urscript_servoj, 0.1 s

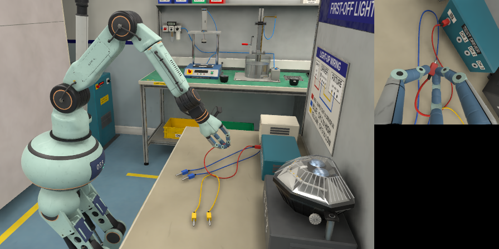R joints 4 30 108 92 14 -27, 605 14 85, 58 19 -79, 40 -91 7, 6, tips 0 -23 145, 7 1 147, -3 1 146. Torso joints 285. Base. Camera 599 -1148 608, -12 93 -35, 99 13 0
servoj([0.0721, 0.5221, 1.8857, 1.6054, 0.2432, -0.4657])
rq_move(243)
set_thumb([0.000, -0.023, 0.145])
set_index([0.007, 0.001, 0.147])
set_middle([-0.003, 0.001, 0.146])
set_torso([0.285])
set_base([0.000, 0.000, 0.0000])

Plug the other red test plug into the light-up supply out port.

servoj([-0.0499, 0.5408, 1.8567, 1.8091, 0.1217, -0.5335])
rq_move(222)
set_thumb([0.000, -0.007, 0.138])
set_index([-0.019, -0.011, 0.128])
set_middle([0.019, -0.011, 0.128])
set_base([0.000, 0.000, 0.0001])
